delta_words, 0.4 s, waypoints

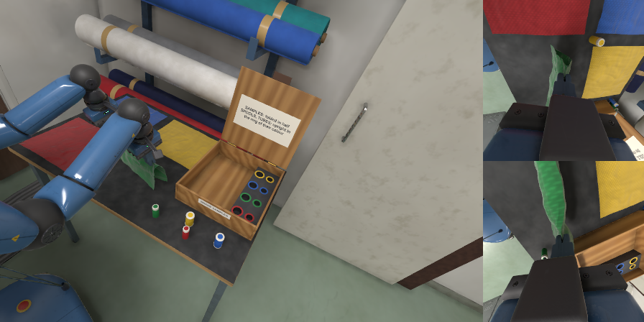R -184 595 577, 8 97 21, 56 -22 80, 2. L -348 596 693, 13 98 18, 56 -22 80, 2. Base. Camera 753, 15 67 73, 97 -22 0

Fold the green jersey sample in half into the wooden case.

R left 35 up 26 away 11 tipaway 6 cw 13 tipright 1 close 2 L left 3 up 26 away 47 tipaway 4 cw 14 tipright 3 close 2
